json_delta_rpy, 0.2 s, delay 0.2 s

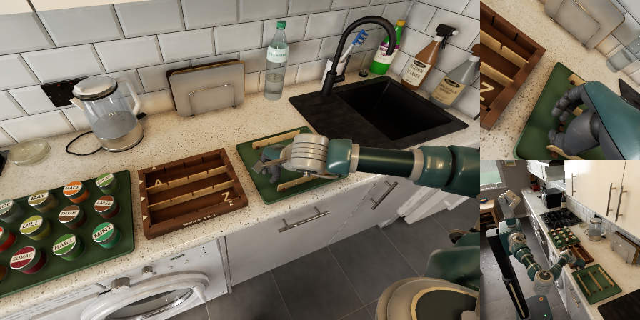R 472 -252 982, 1 3 -100, 100 -3 1, 19, tips 15 30 124, 24 64 125, 6 64 125, -10 41 66, -21 39 60. Base. Head -20 49. Camera 126 -32 1507, 62 -22 -75, -34 -94 0

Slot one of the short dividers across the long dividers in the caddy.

{"arm": {"position": {"x": -6.0, "y": -37.7, "z": -1.4}, "rotation": {"roll": -0.4, "pitch": -0.1, "yaw": 0.9}}}
